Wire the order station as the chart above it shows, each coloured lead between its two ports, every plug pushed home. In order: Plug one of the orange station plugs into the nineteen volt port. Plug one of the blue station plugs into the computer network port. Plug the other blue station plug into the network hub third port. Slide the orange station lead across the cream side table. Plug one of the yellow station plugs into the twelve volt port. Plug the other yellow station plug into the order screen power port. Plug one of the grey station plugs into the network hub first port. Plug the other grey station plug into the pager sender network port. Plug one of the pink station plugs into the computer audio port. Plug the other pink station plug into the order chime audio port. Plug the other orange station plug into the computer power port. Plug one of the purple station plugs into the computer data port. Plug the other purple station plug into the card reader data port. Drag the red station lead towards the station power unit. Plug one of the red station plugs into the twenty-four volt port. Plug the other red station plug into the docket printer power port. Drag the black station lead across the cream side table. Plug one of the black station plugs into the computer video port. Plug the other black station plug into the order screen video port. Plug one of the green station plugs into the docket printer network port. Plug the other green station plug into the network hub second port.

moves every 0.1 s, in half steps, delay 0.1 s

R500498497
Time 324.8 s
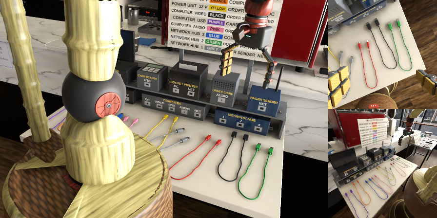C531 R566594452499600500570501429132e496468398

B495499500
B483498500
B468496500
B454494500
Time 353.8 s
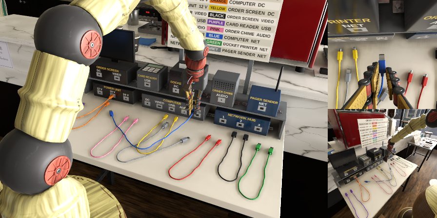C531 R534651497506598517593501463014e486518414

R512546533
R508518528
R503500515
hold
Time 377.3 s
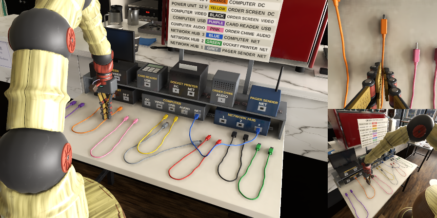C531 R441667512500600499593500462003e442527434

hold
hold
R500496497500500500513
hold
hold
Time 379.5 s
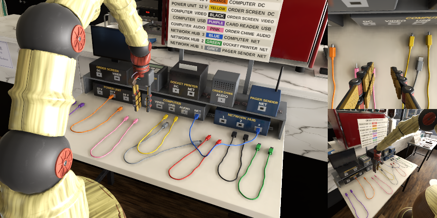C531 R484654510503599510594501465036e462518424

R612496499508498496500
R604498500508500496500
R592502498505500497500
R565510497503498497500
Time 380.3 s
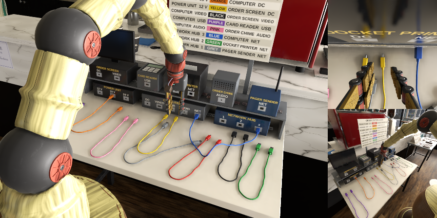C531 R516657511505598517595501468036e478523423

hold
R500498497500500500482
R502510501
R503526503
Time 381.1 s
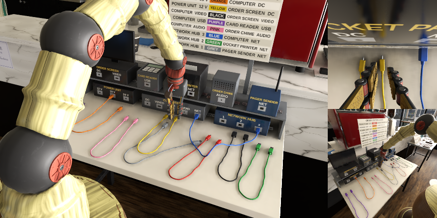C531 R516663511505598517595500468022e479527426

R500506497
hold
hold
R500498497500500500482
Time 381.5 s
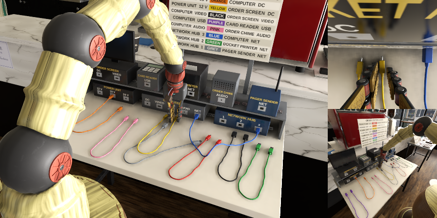C531 R516668512506598517595500468018e480529427

hold
hold
hold
hold
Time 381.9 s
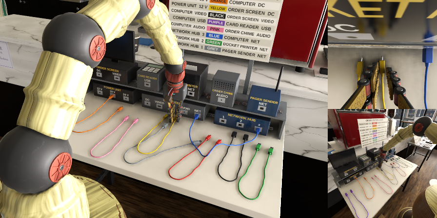C531 R516668512506598517595500468012e480529427

hold
hold
hold
hold
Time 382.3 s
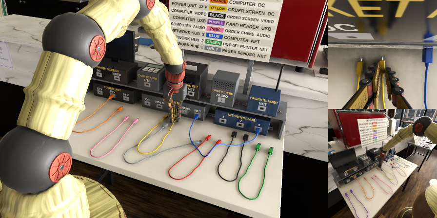C531 R516668512506598517595500468011e480529427

hold
R498478496
R498454493
R498422493
R498404490
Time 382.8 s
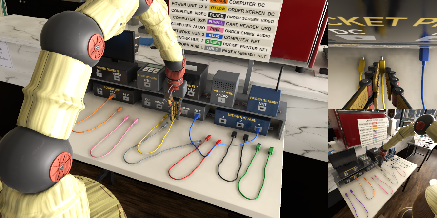C531 R516663511506598517595500468011e479527426

R495390491
R489388494500502500500
R467396502
R443416510
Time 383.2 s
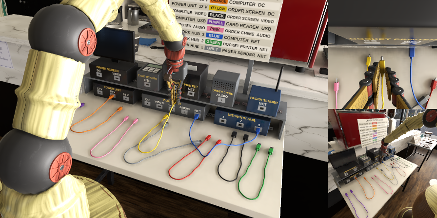C531 R514641510506598518594500467011e475515418

R417444522
R401470529
R392490533499502502500
R393494536
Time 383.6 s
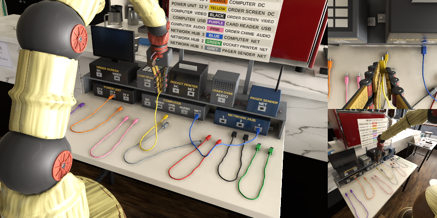C531 R500632514506598517594500467011e466509416

R392496533502502501500
R392496533
R391494532
R392496533
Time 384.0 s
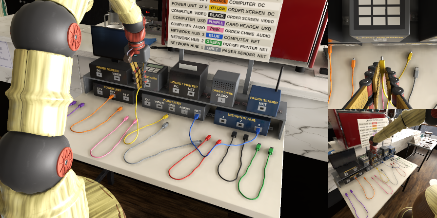C531 R475632523507598517594500466011e456510420

R392496533502502501500
R392496533
R392496533
R392496533
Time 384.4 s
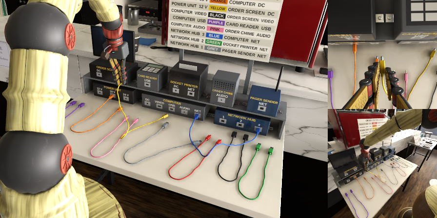C531 R453632530507598517593500465011e446513424

R392496533
R392496533502502501500
R394502534
R399514534
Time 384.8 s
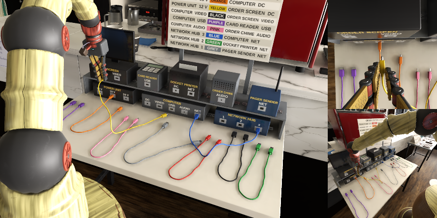C531 R431632538507598517593500464011e436518429

R416540532
R439566530
R471592523500502503500
R496602520
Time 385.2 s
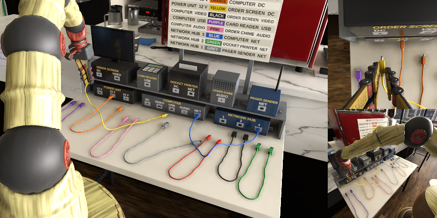C531 R415642545507598517593499464011e427528436

R512594526
R517578530
R516546531
R514520524
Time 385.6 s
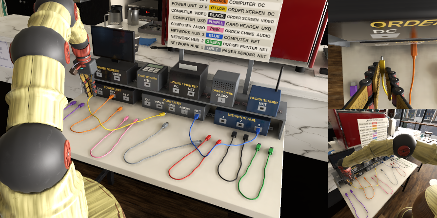C531 R416659550506598516593500463011e427543445

R509500515
hold
hold
hold
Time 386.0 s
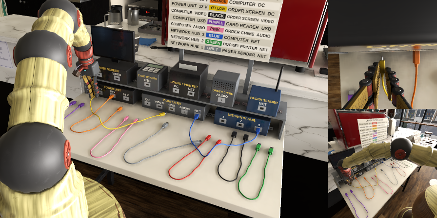C531 R418663554506598517593501463011e428548447

R503494503
R504494508
R505494509
R506496508
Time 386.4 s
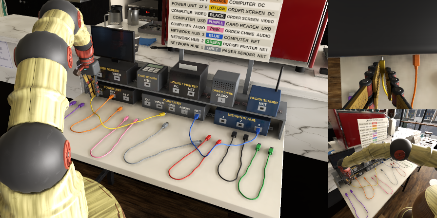C531 R419662555506598517593501463011e428549447

R505496509
R507494511
R507494514
R509494515
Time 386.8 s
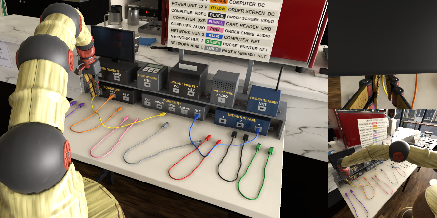C531 R419663557506599516593500463011e428552449

R509494515
R507494514
R505494509504500498500
hold
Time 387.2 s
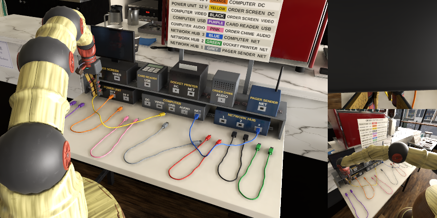C531 R420663558506599516593500463011e429554450

R502494501
R501494496
R499494494
hold
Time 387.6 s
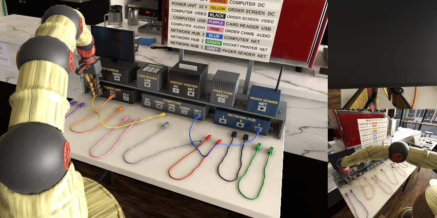C531 R420663558506598517593500463011e429553449

hold
R501492496500500500511
hold
hold
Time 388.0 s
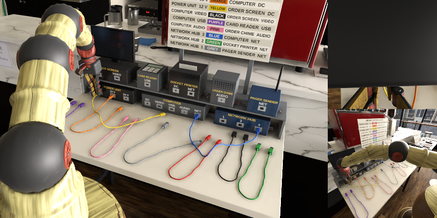C531 R420663558506598517593500463011e429552449

hold
hold
hold
R499488494
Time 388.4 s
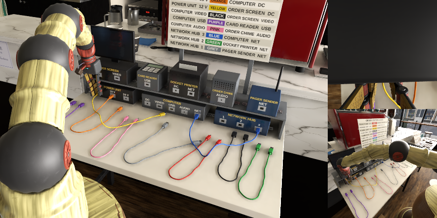C531 R420662558506598517593500463022e429552449

R502472488
R516458477500502500500
R542454465500504500500
R568462458500508500514
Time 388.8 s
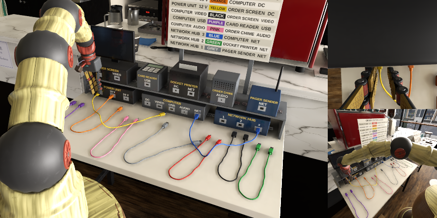C531 R422657555507598517593500462022e429547447

R587476455500512500500
R596490452500516500500
R599496452500518500500
R599496452498520499500
